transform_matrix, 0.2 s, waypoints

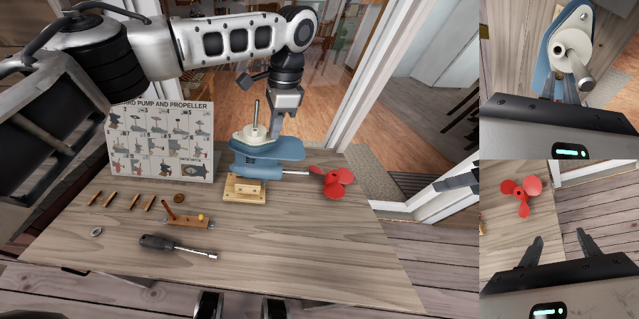R 358 -439 232, 34 0 -94, 0 -100 0, 66. L 476 -51 266, 0 0 -100, 99 11 0, 16. Base. Head 5 45. Camera 121 7 511, 71 6 -71, 9 -100 0
right matrix: 0.941 0.001 0.340 0.358 0.000 -1.000 0.001 -0.439 0.340 0.000 -0.941 0.232; gripper: 0.066
left matrix: -0.110 0.994 0.000 0.476 0.994 0.110 0.002 -0.051 0.002 0.000 -1.000 0.266; gripper: 0.016
base: 0.000 0.000 0.000
head: 0.089 0.783

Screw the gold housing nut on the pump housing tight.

right matrix: 0.940 0.001 0.340 0.357 0.000 -1.000 0.001 -0.439 0.340 -0.001 -0.940 0.232
left matrix: -0.549 0.836 -0.001 0.478 0.836 0.549 0.002 -0.051 0.002 0.000 -1.000 0.266
